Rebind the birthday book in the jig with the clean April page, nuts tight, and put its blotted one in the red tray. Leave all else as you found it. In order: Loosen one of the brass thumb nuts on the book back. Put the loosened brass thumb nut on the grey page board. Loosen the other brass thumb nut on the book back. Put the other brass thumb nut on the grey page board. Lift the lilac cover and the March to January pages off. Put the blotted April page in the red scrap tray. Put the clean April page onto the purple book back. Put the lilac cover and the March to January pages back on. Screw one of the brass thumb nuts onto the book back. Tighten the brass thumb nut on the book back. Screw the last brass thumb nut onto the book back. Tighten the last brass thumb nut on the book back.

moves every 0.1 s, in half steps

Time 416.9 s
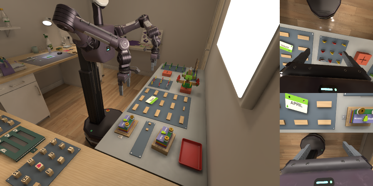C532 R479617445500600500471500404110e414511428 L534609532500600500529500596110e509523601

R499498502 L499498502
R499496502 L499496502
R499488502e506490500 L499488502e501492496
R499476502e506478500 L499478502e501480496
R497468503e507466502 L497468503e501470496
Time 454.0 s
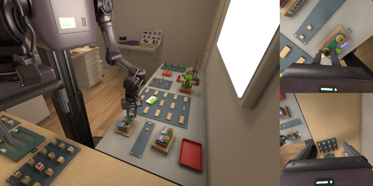C532 R444561309500600500447500415110e377456311 L493636401501600500402500479030e458570473

L501500502500568500500
L501500504500522500500
hold
hold
hold
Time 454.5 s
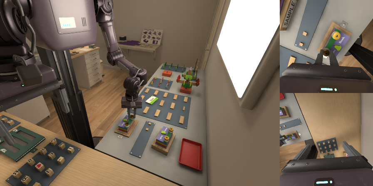C532 R444561309500600500447500415110e378456311 L493636401500600500400500499020e460570473

hold
hold
L498498501498450501500
L500498500498402501500
L499498502500384500500
L499498502500382500500
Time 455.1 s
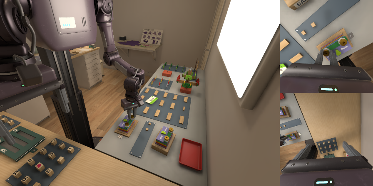C532 R444561309500600500447500415110e378456311 L493636401500600500412500452020e453570473

L499498502498384501500
L499498502498384501500
L501498502500384500500
L499498502500386500500
L499498502499384498500
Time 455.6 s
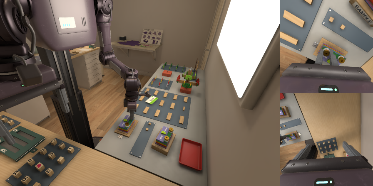C532 R444561309500600500447500415110e378456311 L493636401500600500516500401020e446571475

L499498502499384498500
L501498504498384501500
L501498502498384501500
L499498502500384500500
L499498502500384500500
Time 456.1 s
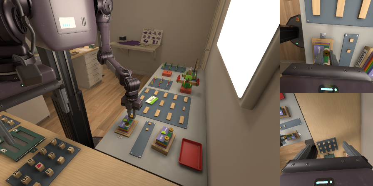C532 R444561309500600500447500415110e378456311 L493636401500600500596500471020e443570476

L499498502500384500500
L499498502500384500500
L499498502500382500500
L499498502500384500500e500502473
L499498502500384500500
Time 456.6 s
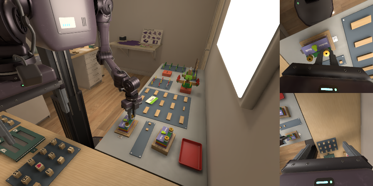C532 R444561309500600500447500415110e378456311 L493636401500600500568500574020e442570473

L499498502500384500500
L499500502499384502500
L499500502498384501500
L499498502500384500500
L499498502500384500500e497498461
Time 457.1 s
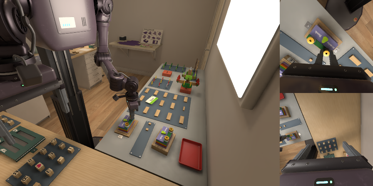C532 R444561309500600500447500415110e378456311 L493636401500600500463500593020e441570464

L499498502500382500500e499498475
L499498502498384501500e502500493
L499498502498384501500e499500496
L499498502498384501500e501498496
L499498502500382500500e501498498
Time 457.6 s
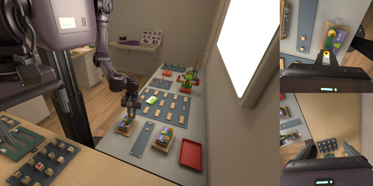C532 R444561309500600500447500415110e378456311 L493636401500600500400500508020e440570462

L499498502500390500500e504500501
L501496502498432501500e506502506
L501494502
L499492504
L499492504500500500500
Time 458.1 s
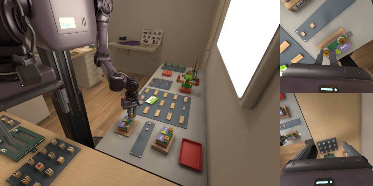C532 R444561309500600500447500415110e378456311 L493635401500600499410500457020e442570463

hold
L500498500
L501498502
hold
hold
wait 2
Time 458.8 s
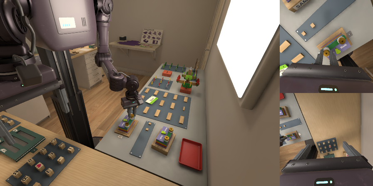C532 R444561309500600500447500415110e378456311 L493634401500600500410500457020e443571464

L504486507500510500500
L513476515500526500500
L528482531500558500500
L541492546500586500500
L547498552500600500500
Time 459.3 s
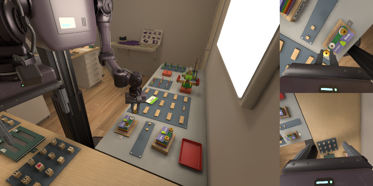C532 R444561309500600500447500415110e378456311 L499631407500600500400500497020e446571471

L547500552499604498500
L549498552499604498500
L549498552500604500500
L549500552500604500500
L549500552499604498500
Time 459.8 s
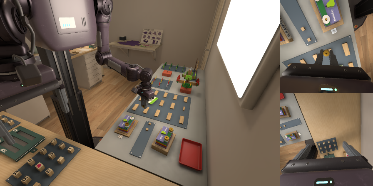C532 R444561309500600500447500415110e378456311 L512631421500600500443500582020e441570474

L550498554499604498500
L547500552502602499500
L541508546502592499500
L534516538500576500500
L522528523500546500500
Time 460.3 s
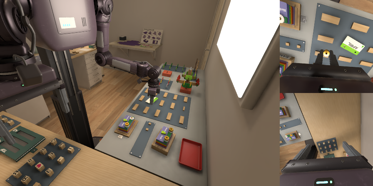C532 R444561309500600500447500415110e378456311 L525633433500600500528500596020e442571471

L509540510500520500500
L502546506
L499546502
L499544502
L501536502
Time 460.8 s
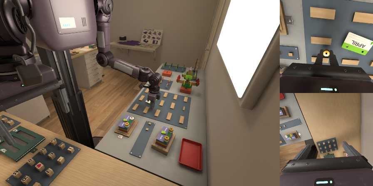C532 R444561309500600500447500415110e377456311 L526645434500600500537500593020e445571471

L501522502499500498500
L499508502499500498510
L499502502500500500500
hold
hold
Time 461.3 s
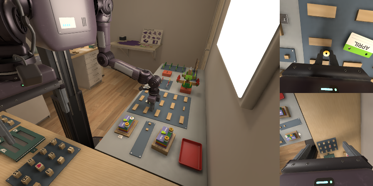C532 R444561309500600500447500415110e378456311 L526648435500600500537500593026e445571471

hold
hold
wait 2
L498472501
L498442501500502500500
L496432499500510500500
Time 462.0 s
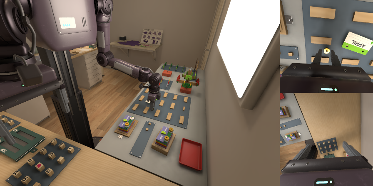C532 R444561309500600500447500415110e378456311 L526642434500600500537500593030e444571471

L490436495500522500500
L482454482500552500500
L474476468500582500500
L468492464500600500500
L465498461500610500500
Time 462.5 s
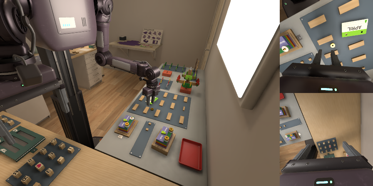C532 R444561309500600500447500415110e378456311 L520632428501600500583499556030e442571472

L464500459501614502500
L464500457501614502500
L464498457500614500500
L462498457500614500500
L464500459500612500500
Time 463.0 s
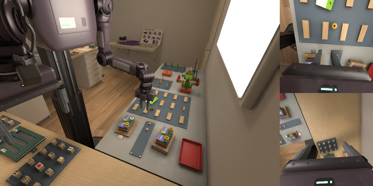C532 R444561309500600500447500415110e378456311 L511632416501600500592500461030e445571472

L465500461500612500503
L464498459501612502500
L462500457501614502500
L464500457498614501500
L465500461498614501500e524496482
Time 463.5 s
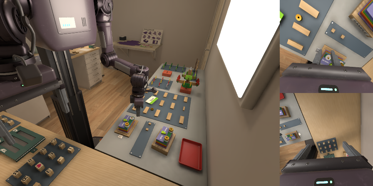C532 R444561309500600500447500415110e378456311 L501632403501600500497500400030e452571468

L462498459501612502500e513498479
L462498457500612500500e511498480
L462498457500614500500e513498481
L465500461500614500500e518496478
L468502464501604502500e521496479
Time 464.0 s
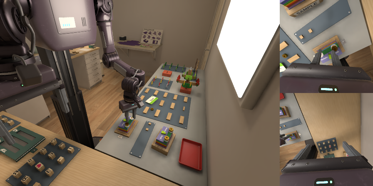C532 R444561309500600500447500415110e378456311 L490632391501600500410501457033e456570464

L474506468500588500500e530494480
L482518481498554501500e541494496
L495528497
L499520504498502501500
hold
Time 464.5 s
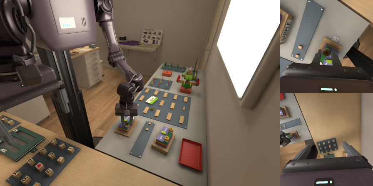C532 R444561309500600500447500415110e378456311 L487637386500600500400500499033e464569463

L499498502500500500500
hold
hold
L499500502500500500480
hold
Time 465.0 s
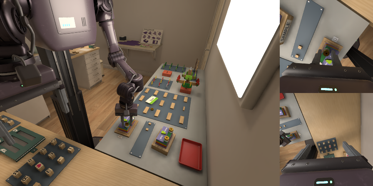C532 R444561309500600500447500415110e378456311 L487637386500600500400500499033e464569463

hold
L501498504
hold
hold
hold
hold
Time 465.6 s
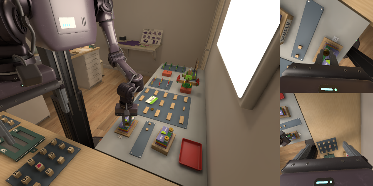C532 R444561309500600500447500415110e378456311 L487637386500600500400500499020e464569463

L499498502500450500500
L499498502498400501500
L499498502498382501500
L501498502500382500500
L501498502500384500500
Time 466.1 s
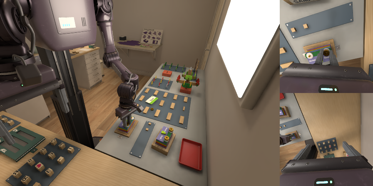C532 R444561309500600500447500415110e378456311 L487637386500600500442500419020e456570465

L501498502499384498500
L501498502499384498500
L501498502498384499500
L501498502500382500500
L501498502500384500500
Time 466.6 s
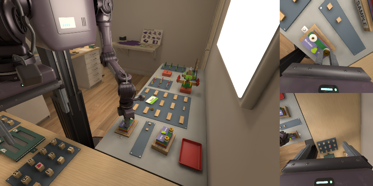C532 R444561309500600500447500415110e378456311 L487637386500600500548501412020e450571467

L499498502499384498500
L499498504499384498500
L499498504498384501500
L499498504500384500500
L499500504500384500500
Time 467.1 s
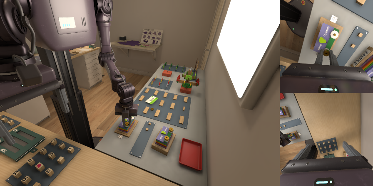C532 R444561309500600500447500415110e378456311 L487637386500600500600500505020e447571467

L501500502500384500500e492498473
L499500502500382500500
L499498504500382500500
L499498504500384500500
L499498502500384500500
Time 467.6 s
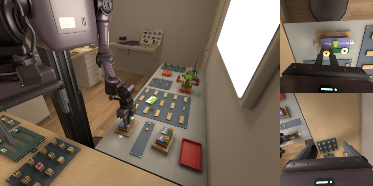C532 R444561309500600500447500415110e378456311 L487637386500600500539500592020e445570461

L499498502500384500500
L499498502500384500500e494496475
L499498502500384500500e501500491
L499498502500384500500e503500495
L499498502498382501500e501500496
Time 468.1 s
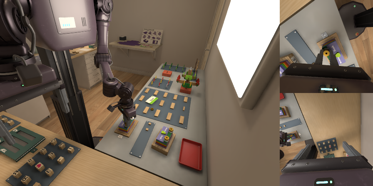C532 R444561309500600500447500415110e378456311 L487637386500600500434500575020e444570456

L499498502498382501500e501500498
L499498502500382500500e503500497
L501498502500392500510e503498495
L501498502500432500500
hold
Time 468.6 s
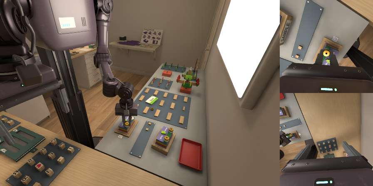C532 R444561309500600500447500415110e378456311 L487637386500600500400500499020e443569456

hold
hold
hold
L499500502500508500500
L499500502500550500500
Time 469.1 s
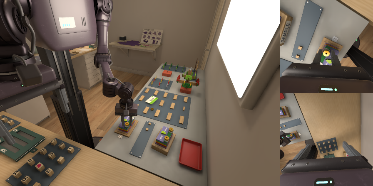C532 R444561309500600500447500415110e378456311 L487637386500600500400500506030e444569456

L499498502500594500500
L501498504500614500500
L499498504498616501500
L499498502498616501500
L499500502500616500500
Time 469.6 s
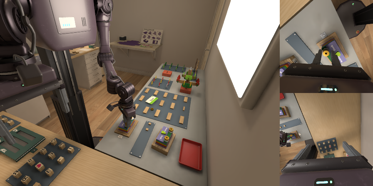C532 R444561309500600500447500415110e378456311 L487636386500600500459500591030e446571464

L501500502500616500500
L499498502500616500500
L499498502500616500500
L501498502500616500500
L501500502500616500500
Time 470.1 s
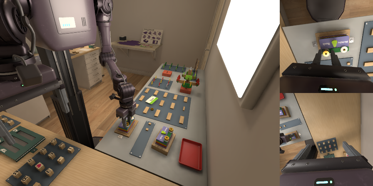C532 R444561309500600500447500415110e378456311 L487636386501600500564499577030e448571468

L499500502500616500500
L499498502501616502500
L499498502501616502500
L498500501500616500500
L499500502500618500500
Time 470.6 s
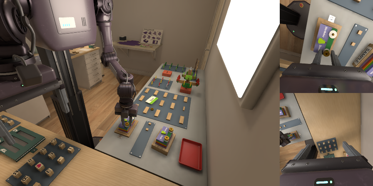C532 R444561309500600500447500415110e378456311 L487637386501600500597500475030e452571467

L501498502500616500500e528498483
L499498502500616500500
L501498504500616500500
L499500502501616502500
L499500502501616502500
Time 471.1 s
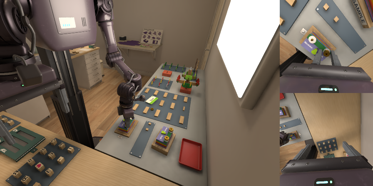C532 R444561309500600500447500415110e378456311 L487637386500600500520500402030e460570464

L499498502500616500500
L499498504500616500500e543488491
L499500502501616502500e519494492
L499498502500616500500e513494494
L499498502500616500500e534488496
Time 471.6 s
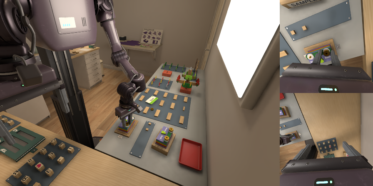C532 R444561309500600500447500415110e378456311 L487636386500600500421500439030e469567462

L499498502500618500500
L501500502500610500483
L501500504500566500500
L499498502500522500500
hold
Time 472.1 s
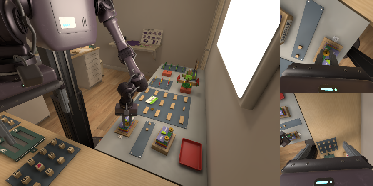C532 R444561309500600500447500415110e378456311 L487637386501600500400501499020e480563462

hold
L499498502
Le494502495
hold
hold
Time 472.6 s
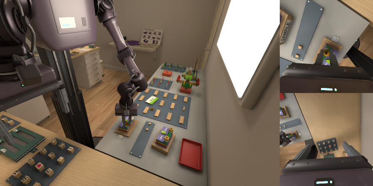C532 R444561309500600500447500415110e378456311 L487637386501600500400501499020e479563462

hold
L499498502498450501500
L501496502498400501500e451520498
L498496501498384501500e422528499
L499498502500384500500
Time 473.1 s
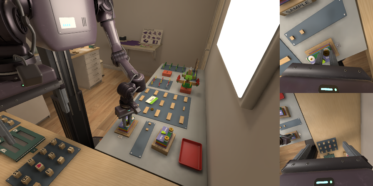C532 R444561309500600500447500415110e377456311 L487637386500600500425500434020e469567462

L499498502500384500500
L501498502500384500500
L501498502498382501500
L501498502498382499500
L501498504499384498500
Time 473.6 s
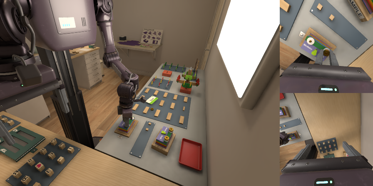C532 R444561309500600500447500415110e378456311 L487636386500600500528500404020e456570465

L501498504500384500500
L499498502500384500500
L499498502500384500500
L499498502500384500500
L499498504500384500500
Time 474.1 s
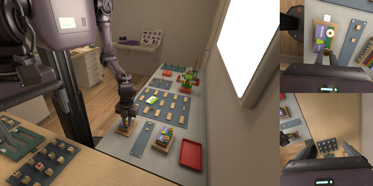C532 R444561309500600500447500415110e378456311 L487636386500600500599500483020e450571467

L499498504499384498500
L499500502500384500500
L499500502500384500500
L499498504500384500500
L499498504500384500500
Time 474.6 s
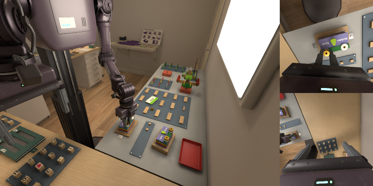C532 R444561309500600500447500415110e378456311 L487636386500600499559500581020e447571467

L499498502500384500500
L499498502500384500500
L499498502500384500500
L499498502500384500500
L499498502500382500500
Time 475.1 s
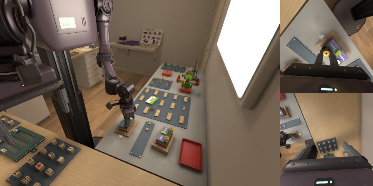C532 R444561309500600500447500415110e378456311 L487636386500600500463501593020e445570462

L501498502500382500500
L499498502500384500500e491494463
L499498502500384500500e498496480
L501498502500392500510e505500494
L501498502500434500500
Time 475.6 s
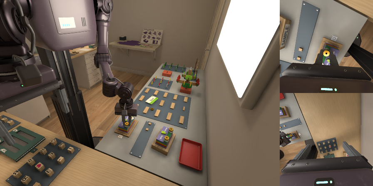C532 R444561309500600500447500415110e378456311 L487636386500600500400500503020e444570456

L501498502500476500500
hold
hold
hold
L499498504500510500500
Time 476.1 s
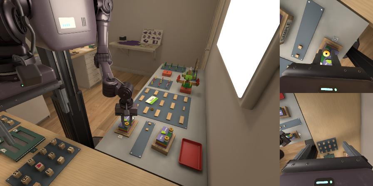C532 R444561309500600500447500415110e378456311 L487636386500600500400500499030e444570455

L499498504500550500500
L499498504500594500500
L499498502498614501500
L499500502498618501500
L499500502500616500500
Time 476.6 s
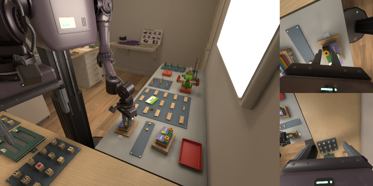C532 R444561309500600500447500415110e378456311 L487636386500600500440500580030e446571463

L499498502500616500500
L501498502500616500500
L501500502500616500500
L498498501500616500500
L499498502500616500500
